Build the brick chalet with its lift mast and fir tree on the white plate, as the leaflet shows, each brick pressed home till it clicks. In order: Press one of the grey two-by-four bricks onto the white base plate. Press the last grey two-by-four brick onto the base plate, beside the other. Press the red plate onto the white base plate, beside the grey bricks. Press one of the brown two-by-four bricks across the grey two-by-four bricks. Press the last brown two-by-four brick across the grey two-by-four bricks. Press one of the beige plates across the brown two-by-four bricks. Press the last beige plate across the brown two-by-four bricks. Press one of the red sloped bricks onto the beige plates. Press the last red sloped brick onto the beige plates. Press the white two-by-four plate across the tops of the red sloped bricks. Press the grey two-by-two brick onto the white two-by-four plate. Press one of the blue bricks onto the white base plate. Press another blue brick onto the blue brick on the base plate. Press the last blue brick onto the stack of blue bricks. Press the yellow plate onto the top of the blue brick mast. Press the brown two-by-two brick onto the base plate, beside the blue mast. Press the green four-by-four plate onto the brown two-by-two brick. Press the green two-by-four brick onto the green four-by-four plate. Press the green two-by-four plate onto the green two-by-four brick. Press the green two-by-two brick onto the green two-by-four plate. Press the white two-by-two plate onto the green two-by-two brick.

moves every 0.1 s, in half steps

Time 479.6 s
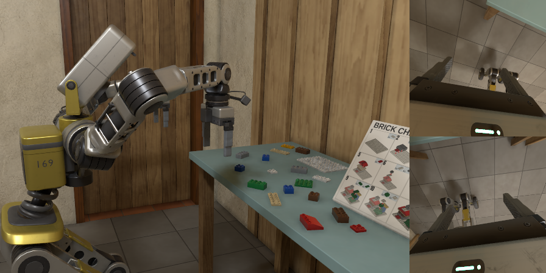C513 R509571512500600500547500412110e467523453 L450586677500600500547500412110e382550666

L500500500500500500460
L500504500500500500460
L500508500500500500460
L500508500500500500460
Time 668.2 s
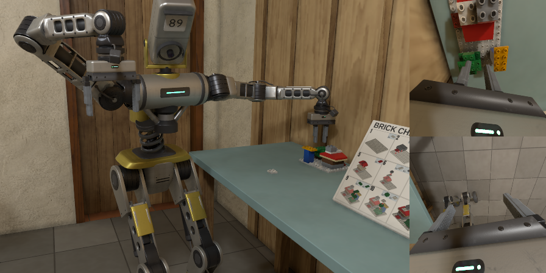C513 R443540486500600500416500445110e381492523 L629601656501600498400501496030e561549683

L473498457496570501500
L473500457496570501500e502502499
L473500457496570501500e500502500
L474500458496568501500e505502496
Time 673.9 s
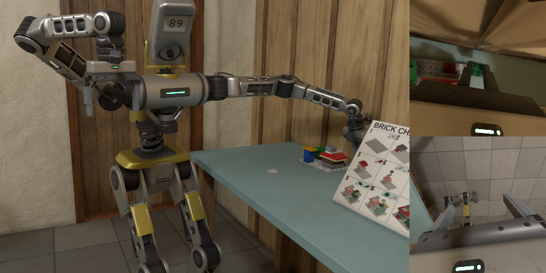C513 R443540486500600500416500445110e381492523 L662607627526596510535500406024e584538651

L463432554500496500500
L456446561501496502500
L449462570501496502500
L447480575500494500500
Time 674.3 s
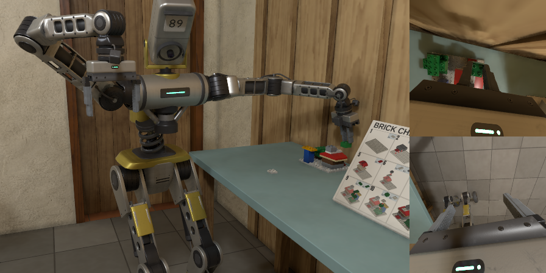C513 R443540486500600500416500445110e381492523 L652594640525596511538500407024e575540669

L446492578500494500500e444536568
L444498580501496502500e441538560
L447502575501496502500e442532551
L455510563500496500500
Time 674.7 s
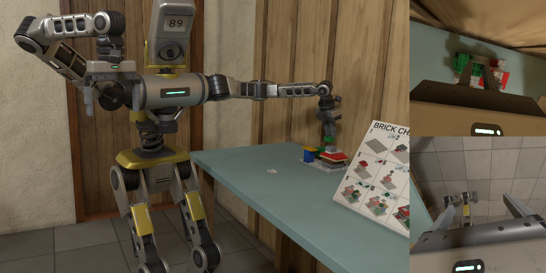C513 R443540486500600500416500445110e381492523 L640593657525596512542500409024e562548683

L466516547500496500500
L482520526
L496520506
L500516500
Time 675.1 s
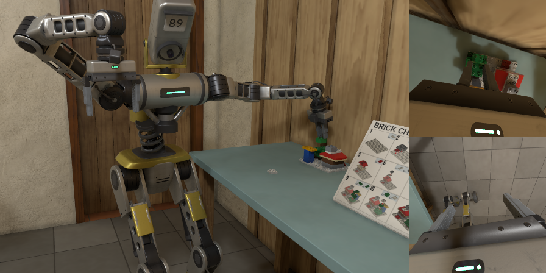C513 R443540486500600500416500445110e381492523 L635597664525596512543500410024e556550687

L500510500
L500506500
hold
hold
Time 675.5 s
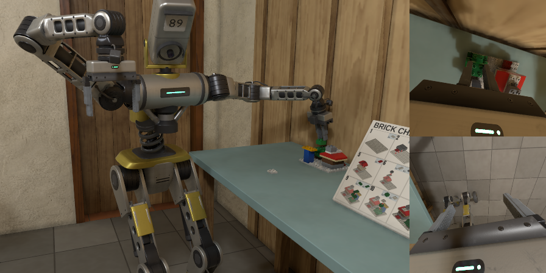C513 R443540486500600500416500445110e381492523 L635599664525596512543500410024e556550687

hold
hold
L502508499
L503518501
L501516502
